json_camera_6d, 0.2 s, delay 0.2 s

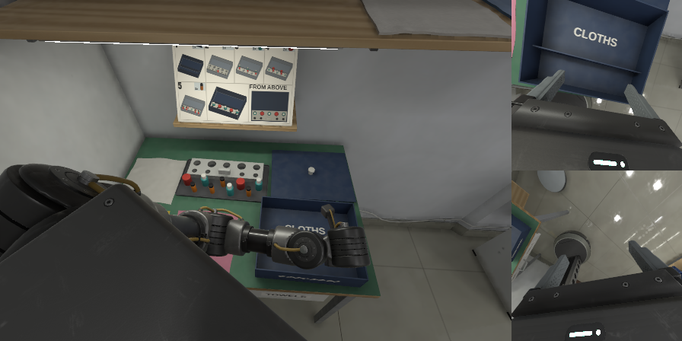R 622 324 277, 0 64 77, 79 47 -39, 110. L 190 216 677, 3 31 95, 100 6 -5, 110. Base. Head 38 50. Camera 830, 0 -64 -77
{"right": {"position": [0.622, 0.324, 0.277], "rotation": [0.615, -0.605, 0.506, 0.789, 0.472, -0.395], "gripper": 0.110}, "left": {"position": [0.190, 0.216, 0.677], "rotation": [0.068, -0.950, 0.306, 0.997, 0.056, -0.046], "gripper": 0.110}, "base": [0.000, 0.000, 0.000], "head": [0.662, 0.873]}

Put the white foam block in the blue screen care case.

{"right": {"position": [0.622, 0.324, 0.277], "rotation": [0.615, -0.605, 0.506, 0.789, 0.471, -0.395], "gripper": 0.110}, "left": {"position": [0.158, 0.190, 0.701], "rotation": [0.067, -0.939, 0.338, 0.997, 0.055, -0.046], "gripper": 0.106}, "base": [0.000, 0.000, -0.001], "head": [0.662, 0.873]}
